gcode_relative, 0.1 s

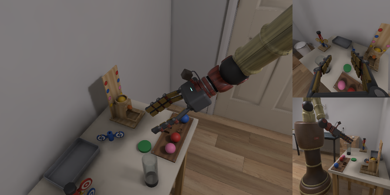R 630 133 199, 41 73 -55, 87 -48 0, 72. Camera 287 390 667, 63 -42 -66, -60 -80 -7

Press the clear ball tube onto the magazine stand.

G91 G1 X-20.4 Y6.3 Z-1.4 A0.0 B0.0 C2.8 S71.7
